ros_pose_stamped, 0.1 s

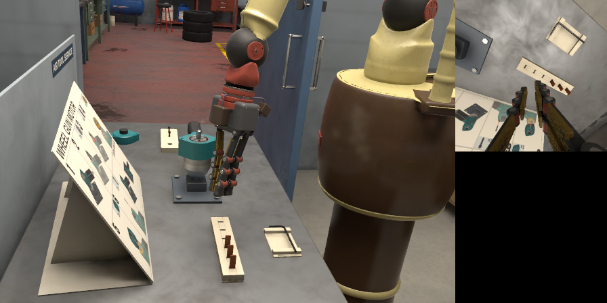R 443 413 121, 10 19 -98, -75 66 5, 16. Base. Camera 364 1201 527, 8 -92 -39, -99 -12 8
pose: {position: {x: 0.4430, y: 0.4129, z: 0.1214}, orientation: {x: -0.409, y: 0.906, z: 0.064, w: 0.084}}
gripper: {position: 0.0160}
base: {forward: 0.0000, left: 0.0000, turn_left: 0.000}

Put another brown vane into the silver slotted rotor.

pose: {position: {x: 0.4339, y: 0.4361, z: 0.1106}, orientation: {x: -0.314, y: 0.947, z: 0.044, w: 0.056}}
base: {forward: -0.0001, left: 0.0000, turn_left: 0.000}
